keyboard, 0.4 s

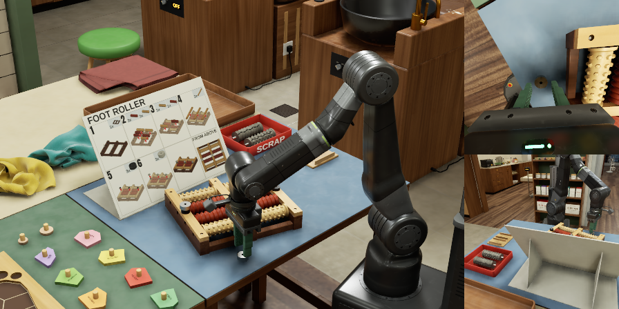R 21 1128 1559, 0 100 0, -42 0 91, 40. Base. Camera 1168, 0 48 88, 100 1 0

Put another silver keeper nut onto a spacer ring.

> f15 s1 q14
